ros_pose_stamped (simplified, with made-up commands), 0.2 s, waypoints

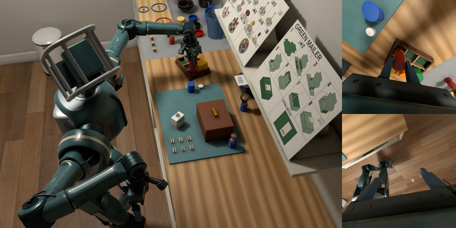R 259 -373 1119, 0 0 -100, 0 -100 0, 110. L 429 567 956, 8 8 -99, -69 72 0, 32. Base. Camera 430 -1031 2242, -6 68 -73, 100 4 -4
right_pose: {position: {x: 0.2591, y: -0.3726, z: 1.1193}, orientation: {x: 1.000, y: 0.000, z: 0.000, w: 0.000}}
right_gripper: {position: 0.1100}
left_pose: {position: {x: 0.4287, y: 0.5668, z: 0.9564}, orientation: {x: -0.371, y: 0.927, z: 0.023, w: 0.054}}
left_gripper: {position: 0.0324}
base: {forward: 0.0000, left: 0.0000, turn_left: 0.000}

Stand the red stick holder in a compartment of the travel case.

right_pose: {position: {x: 0.2592, y: -0.3727, z: 1.1191}, orientation: {x: 1.000, y: 0.000, z: 0.000, w: 0.000}}
left_pose: {position: {x: 0.4282, y: 0.5659, z: 0.9504}, orientation: {x: -0.371, y: 0.927, z: 0.023, w: 0.054}}
left_gripper: {position: 0.0000}
base: {forward: 0.0000, left: 0.0001, turn_left: 0.000}
